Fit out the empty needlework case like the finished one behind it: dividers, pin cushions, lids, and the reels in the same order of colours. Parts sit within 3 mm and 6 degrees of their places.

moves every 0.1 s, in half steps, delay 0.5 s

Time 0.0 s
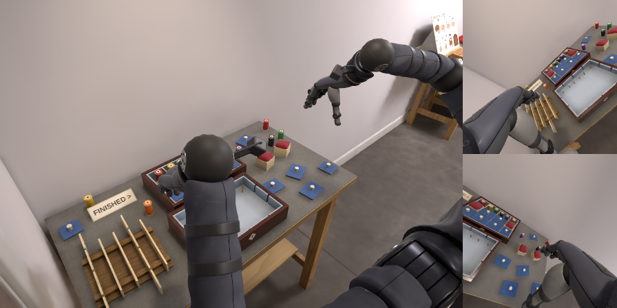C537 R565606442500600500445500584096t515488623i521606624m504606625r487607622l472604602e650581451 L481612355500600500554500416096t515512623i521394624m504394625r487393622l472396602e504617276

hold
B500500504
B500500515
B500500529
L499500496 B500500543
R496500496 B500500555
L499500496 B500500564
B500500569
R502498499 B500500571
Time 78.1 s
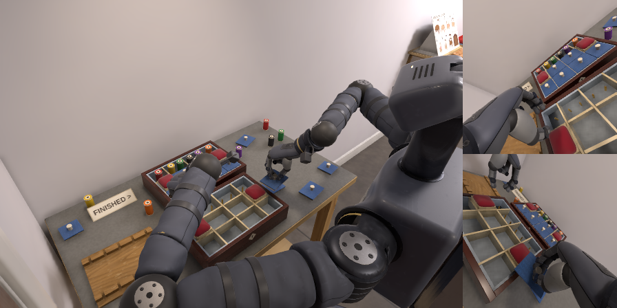C537 R536661435493600501410493544003t515537624i524557626m506554625r490542556l478542551e606613488 L470656401500600500567500425032t515477625i524430626m507431626r490459566l479461560e471610303

R477530465501506502500
R490528483
R497520495
hold
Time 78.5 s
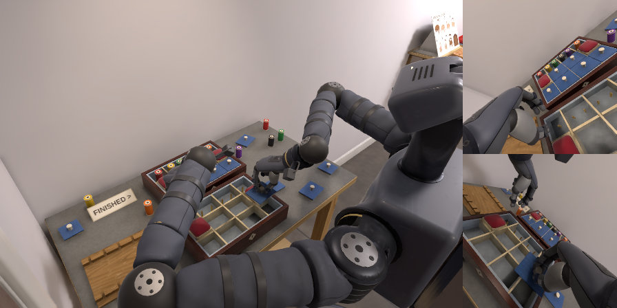C537 R524658417490600502415491553003t514538624i523557625m506554625r490543556l478542551e578610475 L467655405500600499566500425027t515475624i524432625m507432625r490459566l479461560e471608306

R500502500
hold
hold
hold
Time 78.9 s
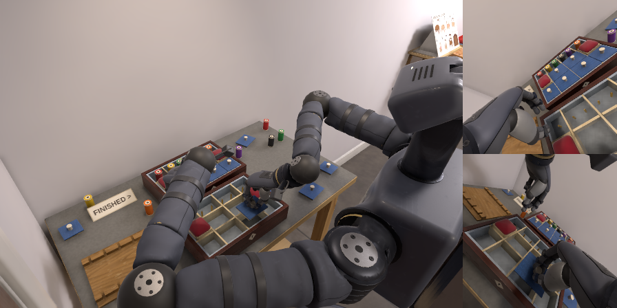C537 R516664406489599503419489558003t514538624i523557625m506554625r490543556l478542551e568613466 L467655405500600500566500425028t515475625i524432625m507431625r490459566l479461560e471608306

R502512499499504503500
R502524499499508503500
R500526500498506501500
R501520502
R505512501
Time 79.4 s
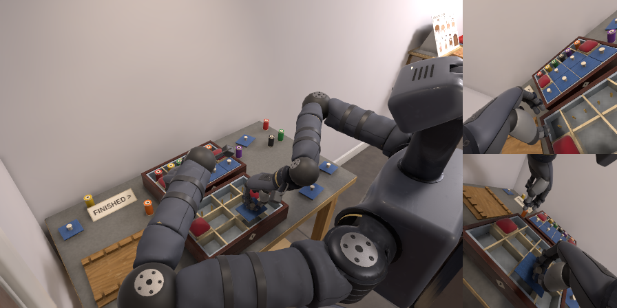C537 R516665406489599503419489558003t514538624i523557625m506554625r490543556l478542551e568614466 L467655405500600500566500425028t515475625i524432625m507431625r490459566l479461560e471608306

R509506499501500497500
R504504500499500491500
R496506500496500486500
R494508501495500484500
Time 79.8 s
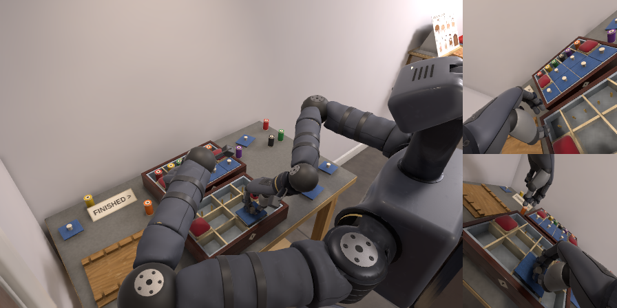C537 R516670406488599502421489561003t514538624i523557625m506554625r490543556l478542551e567617466 L467655405500600500566500425028t515475625i524432625m507431625r490459566l479461560e471608306

R494506501497500488500
R496502500499500494500
hold
hold
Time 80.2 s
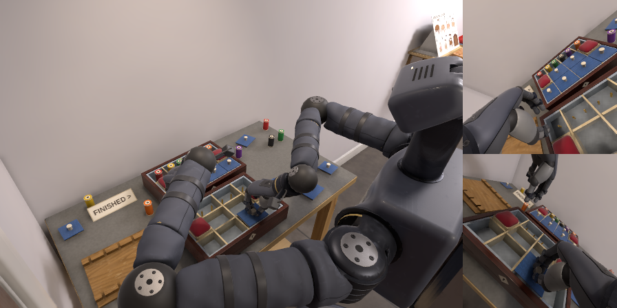C537 R517671406492600502421493561003t514538624i523558626m506554625r490543556l478542551e567617466 L467655405500600500566500425028t515475625i524432625m507431625r490459566l479461560e471608306

hold
hold
Rt501505498i499495498m500498499
R500500500500498500500t499500500i500499500m500499500
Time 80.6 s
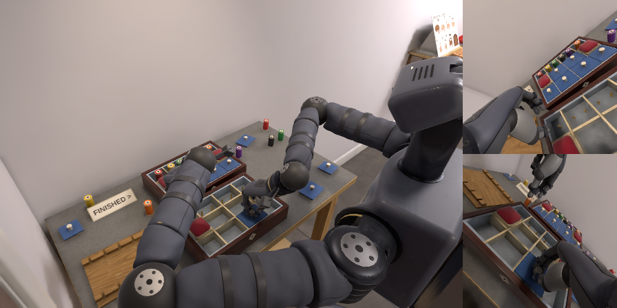C537 R516672406500600500421500561003t514538624i523558626m506554625r490543556l478542551e567618465 L467655405500600500566500425028t515475625i524432625m507431625r490459566l479461560e471608306

Rt500498500i500502500m500502500
Rt500497500i500503500m500503500
Rt500496500i500504500m500505500
R501496502t500492500i500508500m500510500r500499502l500499501
R501488506t501487500i500509500m500513500r500498504l501498505e505502504
R501478518t501496500i500501500m500504500r500499503l500499504
R500470544t501497500i500502500m501504500r500499506l500499503
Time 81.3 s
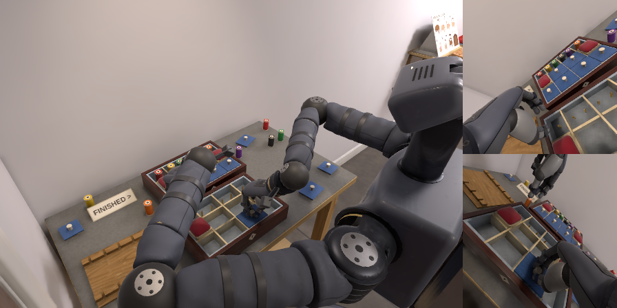C537 R516672406500600500420500560004t514537624i524558626m506554626r490543556l478542551e567618465 L467655405500600500566500425028t515475625i524432625m507431625r490459566l479461560e471608306

R502466571500498500500l500499504
R503468589r500499505l501499504
R502472598500498500500r500500502l501500503
R501476601500496500500r500500502
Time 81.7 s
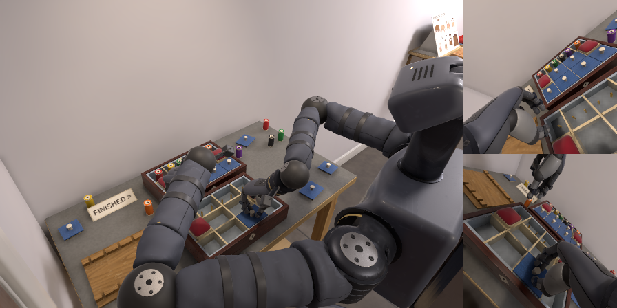C537 R516671406500600500420500560023t514528624i524567626m506565625r490542558l478540552e567618466 L467655405500600500566500425028t515475625i524432625m507431625r490459566l479461560e471608306

R501478601l500500501
R502480603500498500500
R502484603500498500500 L503498501
R500486604500498500500 L507488505
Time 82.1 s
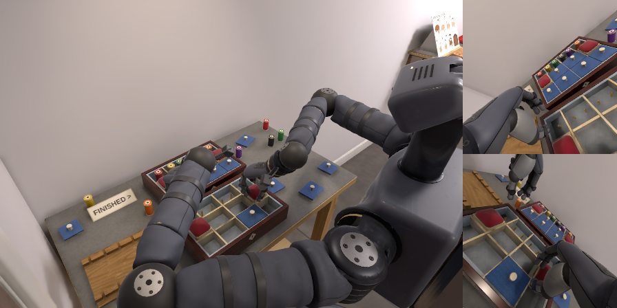C537 R516665420500600500420500560028t515526624i524568626m507568625r490540564l478539558e578613475 L467655405500600500566500425028t515475625i524432625m507431625r490459566l479461560e471608306

R500486604500498500500 L517480513
R502486603 L540484530
R502488603500498500500 L566492545500502500500
R501490606 L580502558e491484577
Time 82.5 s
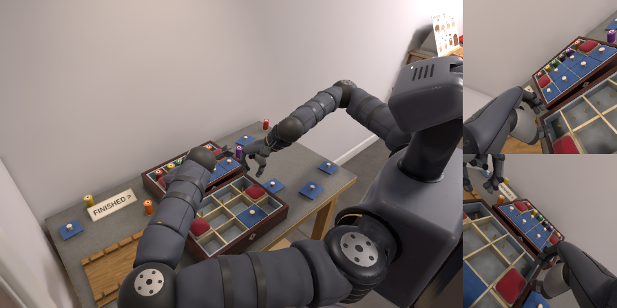C537 R517660443500600500418500558028t515525624i524569626m507569625r490540566l479539559e596611485 L467655405500600500566500425028t515475625i524432625m507431625r490459566l479461560e471608306

R503492605503496501500 L585510562500502500500
R502492603 L586516561
R501494601500498500500 L587522558500502500500
R501496597500498500500 L585526559e513498601
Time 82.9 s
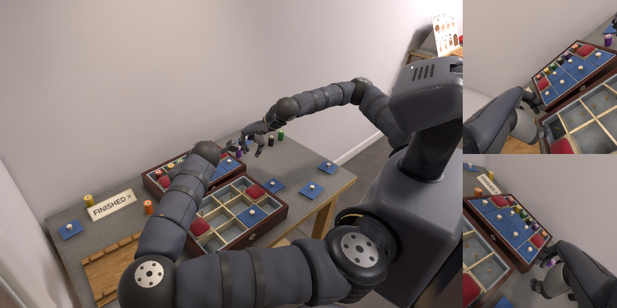C537 R517657463500600499418500557028t515525624i524569626m507569625r490540566l478539559e610611489 L470652407500600500566500425028t515475625i524432625m507431625r490459566l479461560e470607311

R501496590 L584528560502502499500
R502498575 L584530560
R501500557500498500500 L585532559500502500500
R499502538 L583534558500502500500e541514599
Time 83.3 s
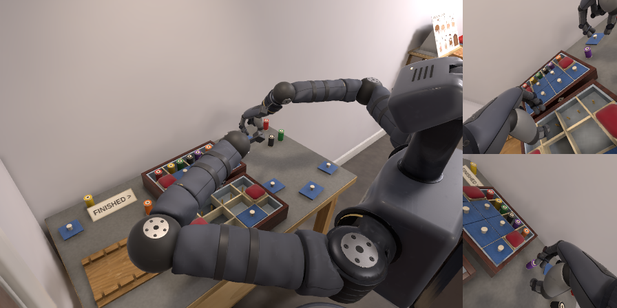C537 R517655488500600500416500555028t515525624i524569626m507569625r490540566l478539559e617612491 L490654421500600500565500424028t515475625i524432625m507431625r490459566l479461560e469605330

R499504522 L581536555500502500500e546514591
R501504509 L577538552e548518583
L572540548502502499500
L557538538
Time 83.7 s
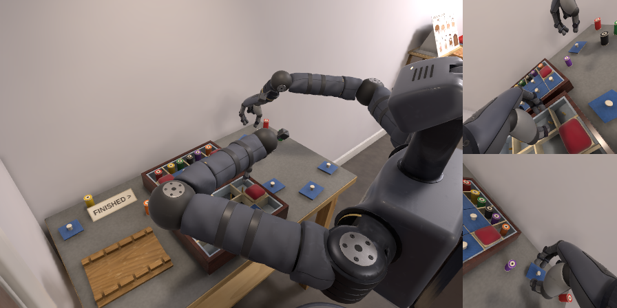C537 R518654508500600500416500554028t515525624i524569626m507569625r490540566l478539559e619613491 L509660435500600500564500423028t515475625i524432625m507431625r490459566l479461560e473606352

L539536528500502500500
L522526517
L511518507
L505510501
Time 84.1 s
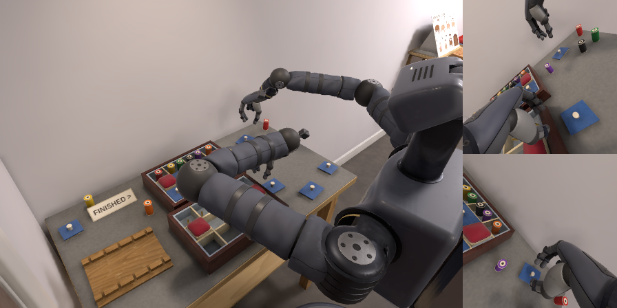C537 R517655514500600500415501553028t515525624i524569626m507569625r490540566l478539559e618613491 L527668447500600499563500422028t515475625i524432625m507431625r490459566l479461560e483610373

hold
L499500498
hold
hold
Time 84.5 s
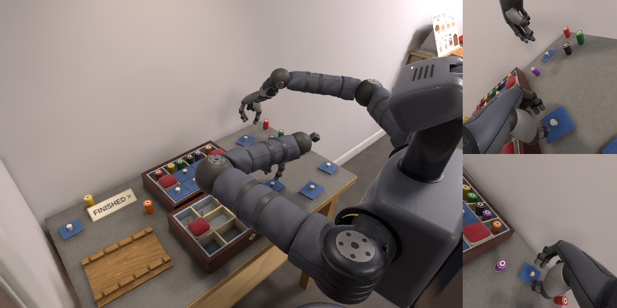C537 R518655514500600500415500553028t515525624i524569626m507569625r490540566l478539559e618613491 L536675454500600499562500421028t515475625i524432625m507431625r490459566l479461560e490615382

hold
L499510498
L500524496
L499538494
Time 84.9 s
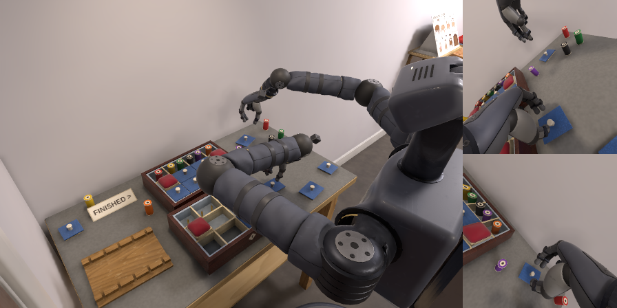C537 R518655514500600500415500553028t515525624i524569626m507569625r490540566l478539559e618613491 L537677454500600500562500421028t515475625i524432625m507431625r490459566l479461560e491616383

L500542496t500495499i500504500m500504500e499520498
L501534497t500494499i500505500e504516502
L500522500t500495500i500505500m500504500e500508500
L500510500t500497500i500505500m500504500
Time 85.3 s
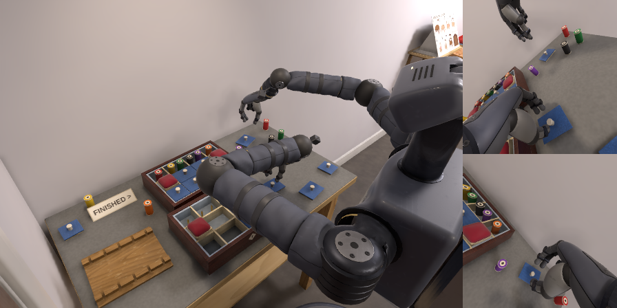C537 R518655514500600500415500553028t515525624i524569626m507569625r490540566l478539559e618613491 L537678454500600500562500421028t515475625i524432625m507431625r490459566l479461560e491616383

Lt500497500i500505500m500504500
L500502500t500496500i500505500m500505500
Lt500496500i500505500m500505500
Lt500496500i500505500m500505500
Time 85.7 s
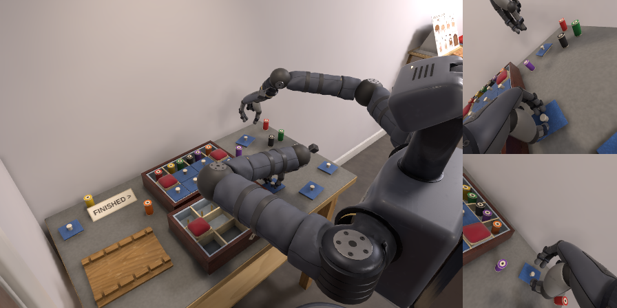C537 R518655514500600500415500553028t515525624i524569626m507569625r490540566l478539559e618613491 L537686453500600500562500421020t515470624i524436625m507435625r490459566l479461560e491621383

Lt500495500i500506500m500505500
Lt500501500i499500500m500505500
Lt500500499m500505500
R499502503 L500500500t500495499i499504499m500500499
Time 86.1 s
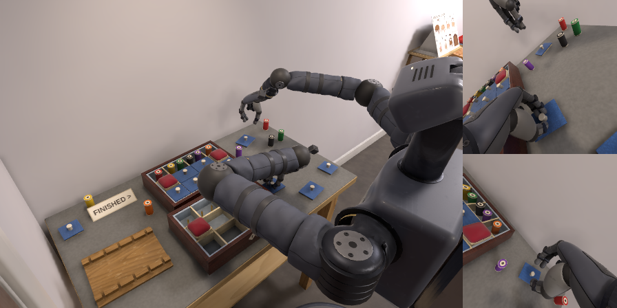C537 R518655514500600500415500553028t515525624i524569626m507569625r490540566l478539559e618613491 L537687453500600500562500421012t515468624i524442625m507440625r490459566l479461560e491621383

R500508507 L499490498t501490498i499507499m499501499r500500499l500500499
R496518514 L499476498t501487497i499509498m499502498r500500497l501500497
R494536529 L499456498t502490497i499507497
R492552542 L498438497i498508497r500500497l501499497
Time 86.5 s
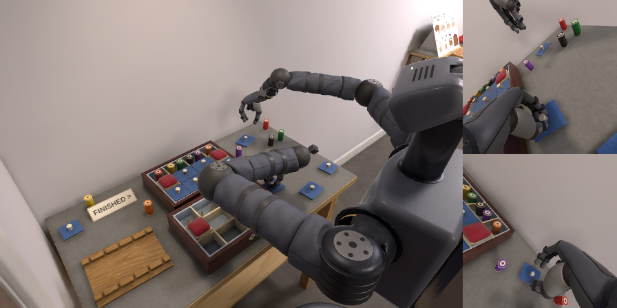C537 R518655514500600500415500553028t515525624i524569626m507569625r490540566l478539559e618613491 L537687453500600500562500421007t515467625i524444626m507446626r490459566l479461560e491621383

R489560545 L488424488r500500497l501500497e485452483
R490560543 L479414475497500499500l500500498
R492550535 L465420460495498499500r500499497l500500498
R494538525 L454434448495498499500
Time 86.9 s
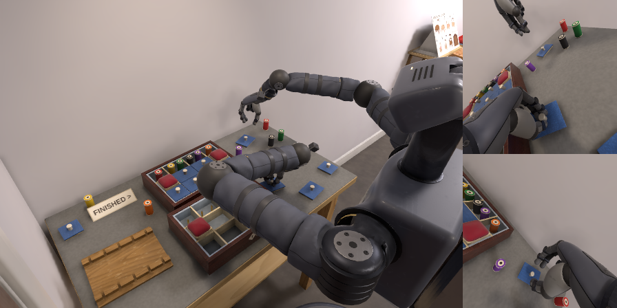C537 R517658516500600500415500553028t515525624i524569626m507569625r490540566l478539559e617614491 L537683453500600500562500421004t514464624i525444627m506446625r490459564l479461558e491620383

R497528515 L445452437493498500500t503490497i498509497m500502499r500499497l500499498
R499518505 L439468431493498500500t503489497m500503499l500499498e459476426
R499508503 L436486426491498501500t503488497r500499498e461484421
R500502500 L436500426491498501500l500499499e463496417
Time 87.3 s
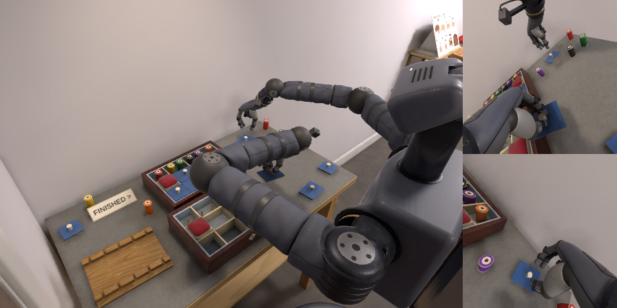C537 R515671526501600499415501553028t515525624i524569626m507569625r490540566l478539559e613620490 L533666449500600499562499422004t514464624i524444626m506447624r490460560l479461555e488610379

L440514433493498500500r500499499l500499499e470506420
L447522441493498500500
L460526456
L473530469496498500500
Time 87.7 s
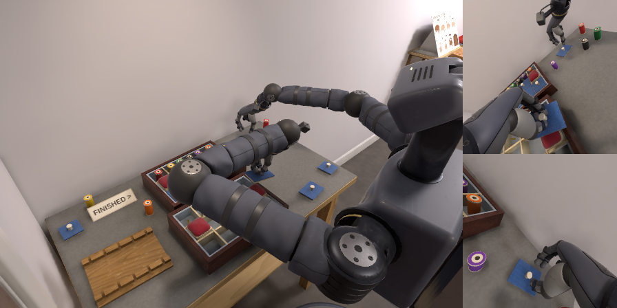C537 R514676529500600500415501553028t515525624i524569626m507569625r490540566l478539559e610623489 L521657435501600494563495423003t514464624i525445626m506447624r490458557l478460552e479604365

L485526483
L493518492
hold
L500502500
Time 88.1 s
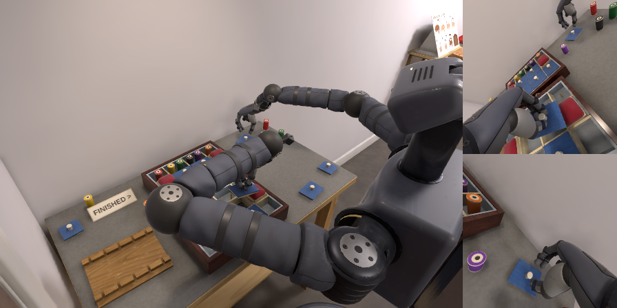C537 R514676529500600500415500553028t515525624i524569626m507569625r490540566l478539559e610623489 L508660421501599489565491424003t514464624i525444626m506447625r490457556l478458551e472605347

Lt504489496i497510496
hold
hold
R502512499 L499512498510484497500
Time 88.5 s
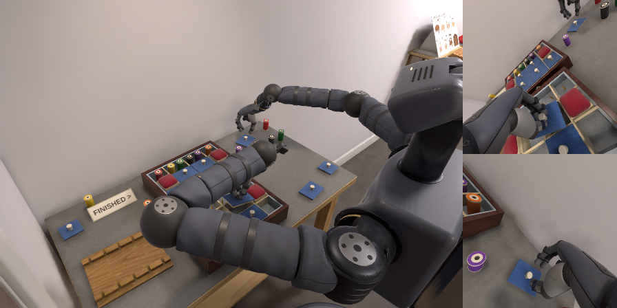C537 R514676529500600500415500553028t515525624i524569626m507569625r490540566l478539559e610623489 L505665417501599487565490425003t514464624i525444626m506447625r490457556l478458551e470608342

R502526499 L498524497517470493500
R500540500 L500526496510478494500
R500544500t500504500i500495500m500495500 L500520500
R501536502t500505500i500494500 L501512506
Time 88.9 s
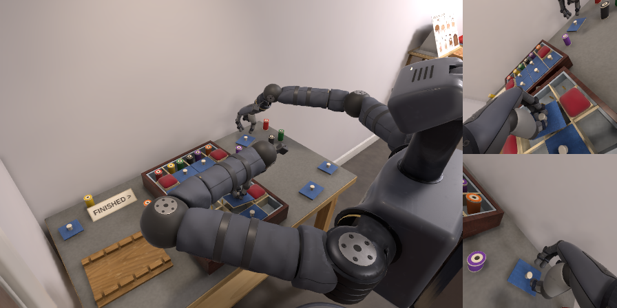C537 R514676529500600500415500553028t515525624i524569626m507569625r490540566l478539559e610623489 L505665417501599487565490425003t514464624i525444626m506448624r490457556l478458551e470608342

R501522502t500505500i500494500m500494500 L501504509503500501500m500501500
R500510500t500504500i500494500m500494500 L501504502510500501500
Rt500504500i500494500m500494500 L501508495517500502500
Rt500504500i500493500m500494500 L500510493517500502500t503490497i497510496m500499500
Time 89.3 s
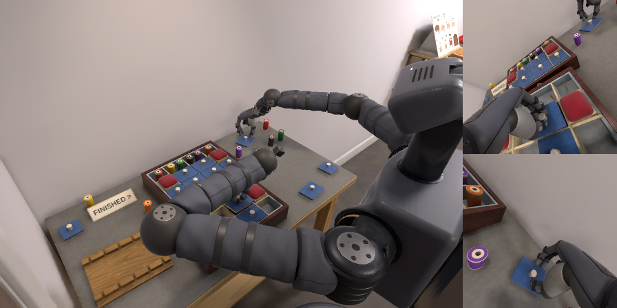C537 R514683529500600500415501553028t515526624i524568626m507569625r490540566l478539559e610626489 L505670417506600495575493434003t515464624i525444626m506448624r490457556l478458551e469612341

Rt500505500i500493500m500494500 L499508494512500500500t503492498i497509497
Rt500500499i500493500m500494500 L501504497
R502504499t500502499
Rt500507498i499496498m499499498r500500499 Li498509497
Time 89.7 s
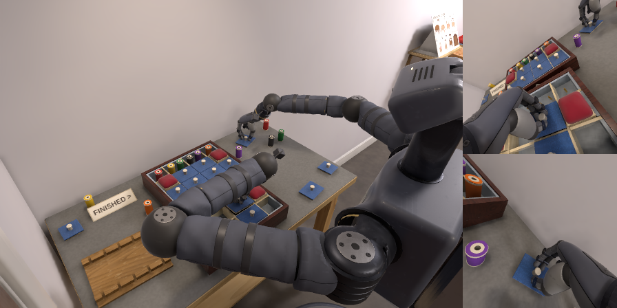C537 R515686529500600500415500553016t515531624i524562626m507562626r490540566l478539559e610628489 L505671418505600498575495434003t514464624i525445626m506448624r490457556l478458551e469614340

Rt501513497i498496497m499498498r500500497l501501498
Rt502515496i498494497m499497498 L500500500501500502500
Rr500500497l501500497 L500500500
Ri498493498m500496498r500500497l500500498
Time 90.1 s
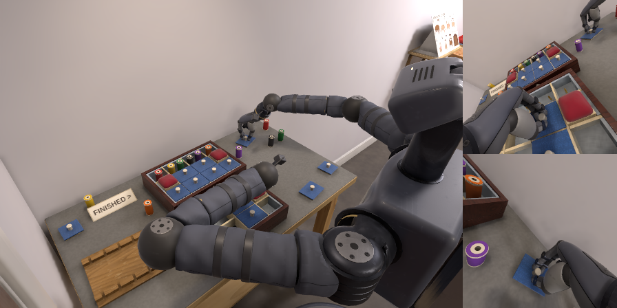C537 R514686529500600500415500553007t515532625i525555627m507554626r490540566l478539559e610628489 L506673417505600507575501434003t514464624i524444626m506447624r490457556l478458551e469617336

Ri498493497r500500497l500500498
Rr500500497l500500498 Lt502493498i498507497
L500500500500502500500t501498499i499502499
Rr500501497l501501498 L500498500t500501500i500499500m500499500
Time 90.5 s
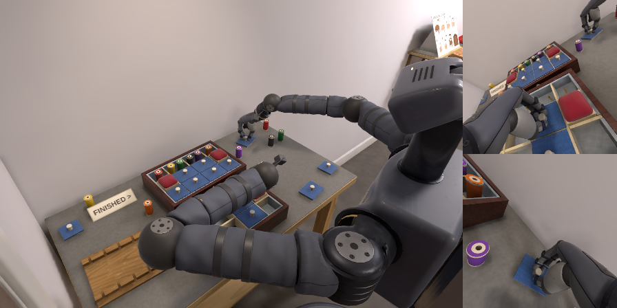C537 R515686529500600500415500553004t515535624i524555626m506553625r490541564l479540558e610628489 L506673417504600508575502434004t514465624i524445626m506447625r490457556l478458551e469617336

L498498501500502500500t500502500i500498500m500497500
R500500500r500501498l500501498 Lt500503500i500497500m500496500
R500488500 L500500500t500504500i500496500m500495500
R499470498r499501498l500501498 L500498500t501511500i499487499m500488500r500501502l500501501
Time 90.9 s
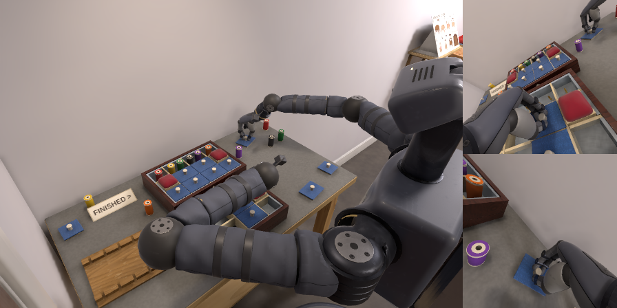C537 R515687529500600500415500553004t514535624i524554626m506553625r490540560l479540555e610628489 L506673417504600508575502434004t514465624i524445626m506447625r490457556l478458551e469617336

R497444483e502490503 L496486500500502500500t501508500i499489499m500489501r500502506l501502505e499484494
R494426462502502499500e510462506 L487476498500506500500t501500500i500498499m500496501r500500505l500501504
R490426439502506499500e508448507 L466466494498516501500t500499500i500499500m500497501r500501503l500501503
R483434420499506498500 L444460491498526501500r500500502l500500502
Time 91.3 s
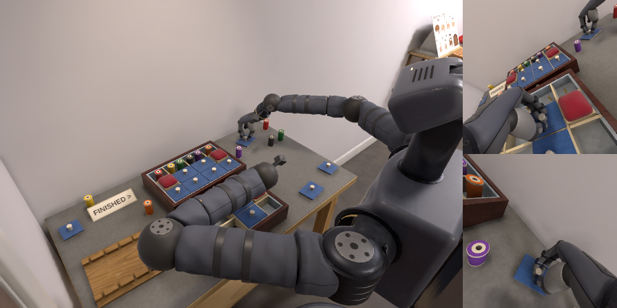C537 R515686529500600500415500553004t515535624i524555626m506553625r490541558l479541552e610628489 L505672417504600508574502433010t514468624i524441626m506443624r490457556l478458551e469617336

R480448405498506497500 L429462490498530501500t500501500r500500502
R479460401500508496500 L423470491498534501500t500501500r500500502l501500502
R480470398500508496500 L422474492498536501500r500500502
R479474396500508496500 L423476491498536504500r500500502l500500502
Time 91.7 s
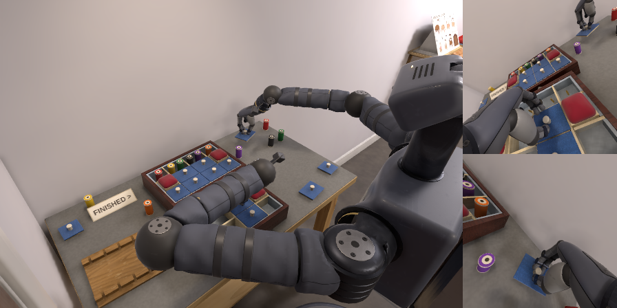C537 R514674524500600501416500554004t515535624i524555626m506553625r490542556l479542551e611623489 L503669417504600507571502430025t515474624i524433625m506434625r490459561l478460555e468614334

R478480395498508497500 L422480490499536503500r500500502
R478482395499508498500 L421482491499536503500r500501501l500500501
R478488395501508497500 L421484491499536503500r500501501
R478490395500508496500 L423486491499536505500
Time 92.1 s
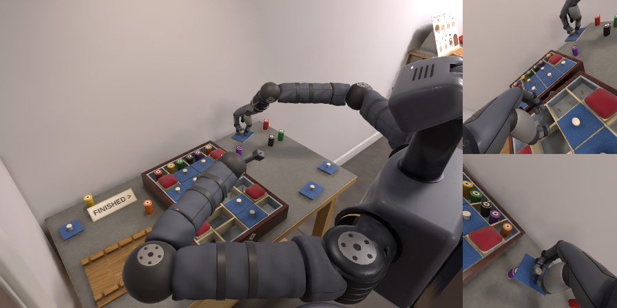C537 R510664506502600500419502558004t515535624i524555626m506553625r490542556l479542551e610616490 L490662416505600505556501417027t515474624i524431625m506431626r490459563l478460557e469611318

R478492395498508497500 L423488491499536505500
R480496394498508497500 L425492490498536504500e497500515
R479498392500508496500 L425492490499536503500
R477498393500508496500 L428492491500536504500
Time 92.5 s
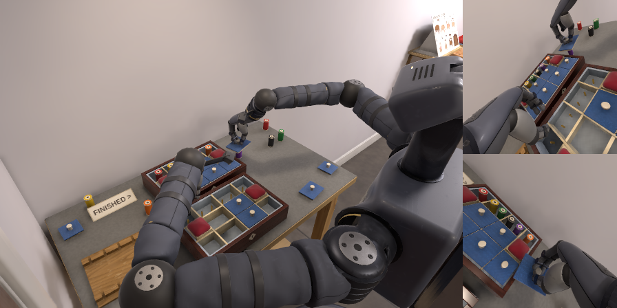C537 R506659483504600500423503563004t515535624i524555626m506553625r490542556l479542551e602612487 L473657414505600502532501405028t515474624i524431625m506431626r490459566l478460559e470610309

R478500395499508498500 L438496492500530504500
R480506394498506497500 L450502494499524503500
R480508394498506497500 L466502497499516503500
R478510395499508498500 L480506498499510503500
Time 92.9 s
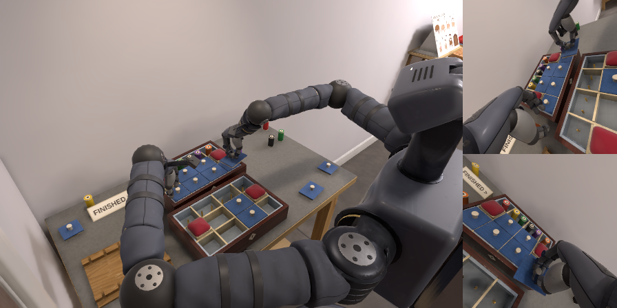C537 R501658459506600499427505568004t515535624i524555626m506553625r490542556l479542551e588610481 L456655412503600500505500400028t515474624i524431625m506431626r490460566l478461559e470611310

R480512398501508497500
R482516406500508496500
R486518425499506498500 L500498500
R490520443
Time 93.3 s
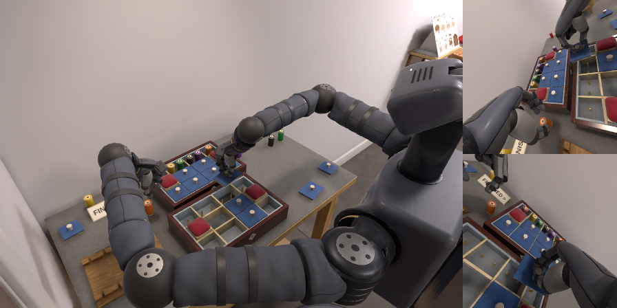C537 R496658433509600498431508572004t515535624i524555626m506553625r490542556l479542551e572609470 L441654410501600500481500402028t515474624i524431625m506431626r490460566l478461559e469613316

R494518466500502500500 L501500502
R497514483
R499508494
hold
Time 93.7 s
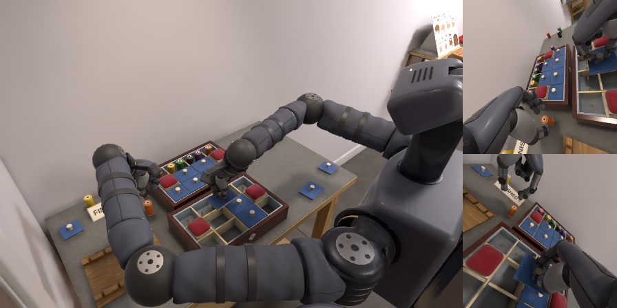C537 R491661411512599498436509576004t515535624i524555626m506553625r490542556l479542551e558609454 L439655410500600500478500402028t515474624i524431625m506431626r490460566l478461559e469614318

hold
hold
hold
R503512501498500504500
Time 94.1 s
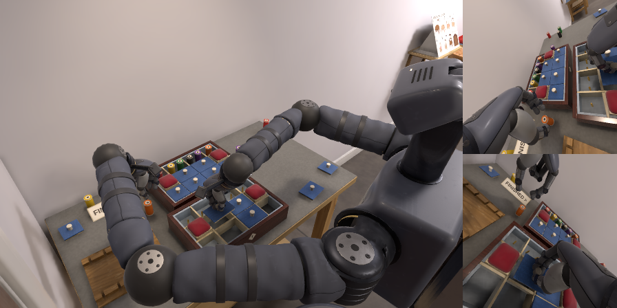C537 R490665404512599498437509577004t515535624i524555626m506553625r490542556l479542551e554611447 L439655410500600500478500402028t515474624i524431625m506431626r490460566l478461559e469614318

R504524502496500505500
R504526502498498504500i498491497m500498499r500501500
R500520500
R496510500
R491504501501500502500
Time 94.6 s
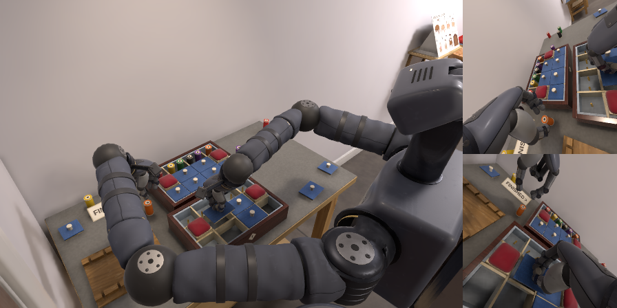C537 R490665404511599497437509577004t515535624i524555626m506553625r490542556l479542551e554611447 L439655410500600500478500402028t515474624i524431625m506431626r490460566l478461559e469614318

R497506499502500508500
R505508497502500515500
R507508500503500517500e504514511
R507506500503500512500e505520509 Le500496500
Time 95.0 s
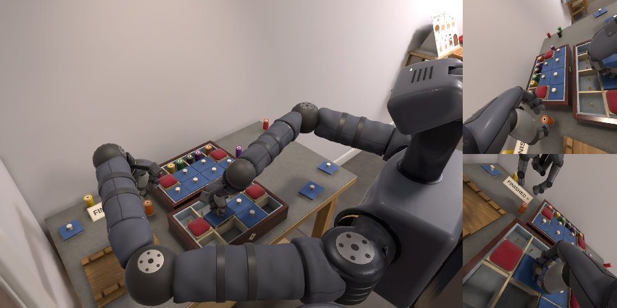C537 R490671405509600496436509577004t515536624i524555626m506553625r490543556l479542551e555614449 L439655410500600500478500402028t515474624i524431625m506431626r490460566l478461559e469614318

R504504500
R502502499
hold
R502500499500500500500
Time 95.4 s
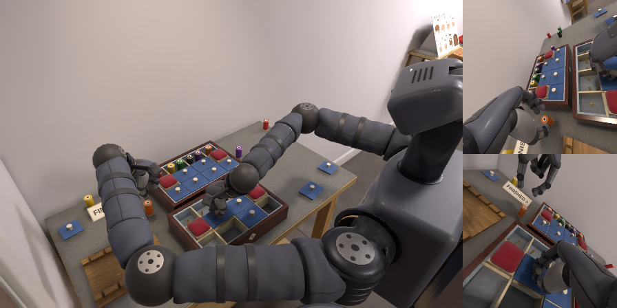C537 R490672404503600497436504577004t515535624i524555626m506553625r490543556l479542551e555615449 L439655410500600500478500402028t515474624i524431625m506431626r490460566l478461559e469614318

hold
hold
hold
R500500500t501506498i499495498m500499499
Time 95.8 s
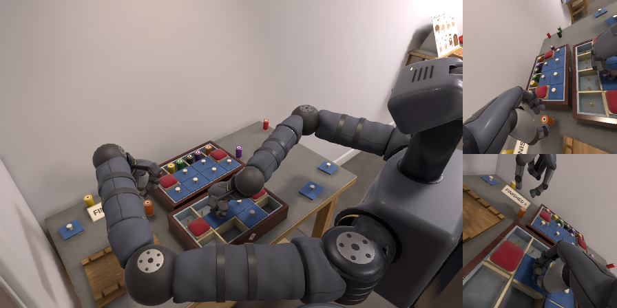C537 R490673405497600498436500577004t515535624i524555626m506553625r490543556l479542551e556618451 L439655410500600500478500402028t515474624i524431625m506431626r490460566l478461559e469613318

R500500500500498500500t501500500i500499500m500499500
Rt500498500i500502500m500502500
Rt500497500i500503500m500503500
R500498500t500497500i500504500m500504500
R501496502t500492500i500511500m500510500r500499502l500499501
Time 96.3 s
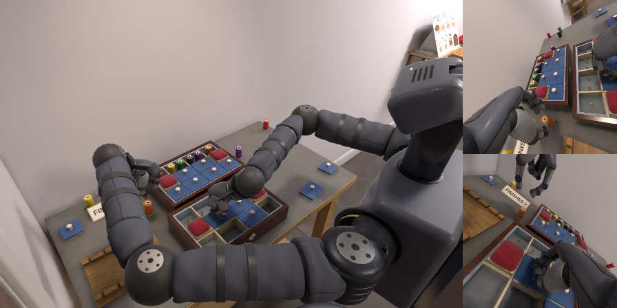C537 R490673404497600498436500577004t515535624i524555626m506553625r490543556l479542551e556617451 L439655410500600500478500402028t515474624i524431625m506431626r490460566l478461559e469613318

R506490510t500491500i499513499m500512500r500499504l501497503
R513484522t500495500i499509499l500498505
R527476547r500499506l500499503
R539472567i500500501r500499505l500500502 L504500502
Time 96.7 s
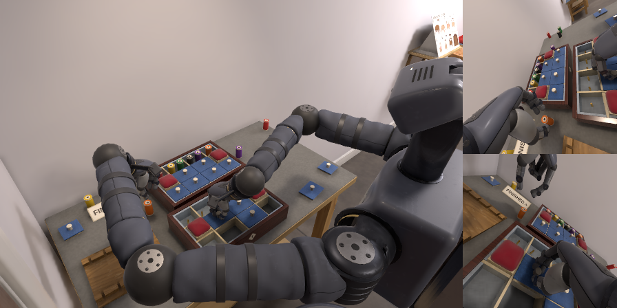C537 R490673404497600498435499576009t515533624i524557626m506556625r490543556l479542551e556617451 L439655410500600500478500402028t515474624i524431625m506431626r490460566l478461559e469613318

R548470583i500499500r500499505l501500502 L515500505
R553472587501500497500i500499500r500500502e568486574 L531502510
R554472589r500500501l500500502e572492567 L558504517500502500500
R552474590r500500501l500500502e578486563 L581508524500504500500
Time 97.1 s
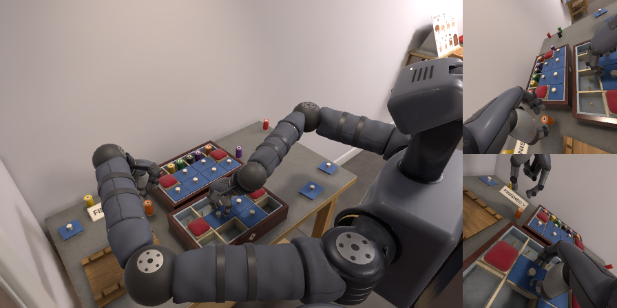C537 R492670408497600498435499576029t515525624i524569625m506568625r490542560l478539555e557616453 L439655410500600500478500402028t515474624i524431625m506431626r490460566l478461559e469613318

R553476592502502499500e586484561 L596510530500504500500
R555476591l500500502 L601510531
R552478590 L604508532502504499500
R552480590 L606510531
